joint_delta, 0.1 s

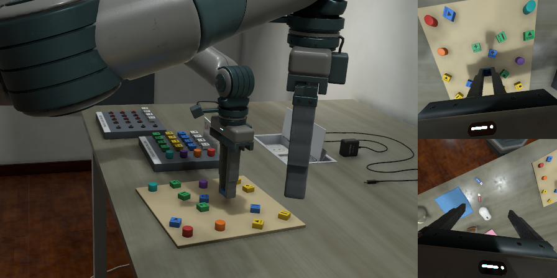R joints 105 44 -88 80 -81 104 -126, 674 -342 282, 0 0 -100, 29 96 0, 128. L joints 90 29 -101 92 89 -79 83, 645 143 39, 0 0 -100, -35 94 0, 22. Torso joints 606. Base. Camera 491 -1001 534, 9 95 -31, 100 -7 5

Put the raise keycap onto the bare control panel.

R501500500500501501500500 L532557505550520478419478 T499 B500500500
